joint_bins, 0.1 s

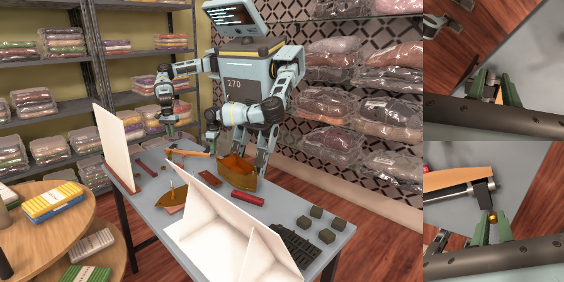R joints 95 48 -105 100 -97 65 31, 458 -239 75, 1 10 -100, 39 -92 -8, 16. L joints 78 19 -93 98 -116 82 14, 392 36 32, 0 -1 -100, 92 40 0, 28. Torso joints 492. Base. Camera 1264 832 609, -67 -62 -40, -67 74 -3

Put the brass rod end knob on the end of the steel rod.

124 138 133 132 136 118 118 0 131 124 130 124 131 131 128 66 128 128 128 128
